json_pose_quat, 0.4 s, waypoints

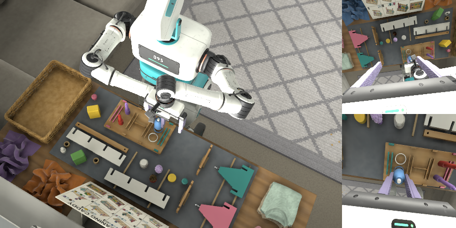R 303 89 99, 0 -1 -100, 2 -100 1, 39. L 404 177 389, 0 0 -100, 0 -100 0, 128. Base. Camera 904 443 1583, -40 -20 -89, -49 87 3
{"right": {"position": [0.303, 0.089, 0.099], "rotation": [0.004, 1.000, 0.012, 0.001], "gripper": 0.039}, "left": {"position": [0.404, 0.177, 0.389], "rotation": [0.000, 1.000, 0.001, 0.000], "gripper": 0.128}, "base": [0.000, 0.000, 0.000]}

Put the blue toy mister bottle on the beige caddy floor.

{"right": {"position": [0.303, 0.089, 0.093], "rotation": [-0.001, 1.000, 0.019, 0.003], "gripper": 0.027}, "left": {"rotation": [0.001, 1.000, 0.001, 0.000]}}
